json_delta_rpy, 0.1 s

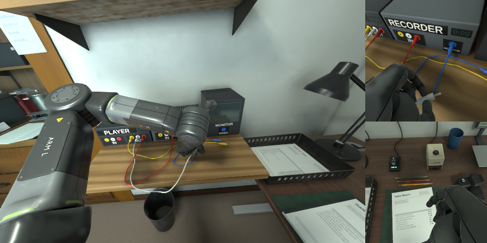R 459 -280 162, 38 42 -82, 18 -91 -38, 50, tips 15 2 125, 15 91 125, 7 43 74, -10 40 66, -21 39 60. L 470 213 63, 34 -27 -90, -23 -95 20, 0, tips 18 -36 106, 19 -57 108, 7 -45 62, -10 -43 56, -22 -42 51. Base. Head 33 22. Camera 158 49 407, 71 50 -50, 53 -84 -9

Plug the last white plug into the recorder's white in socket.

{"left": {"position": {"x": -2.4, "y": 19.7, "z": -0.3}, "rotation": {"roll": -1.2, "pitch": -0.1, "yaw": 3.9}}}
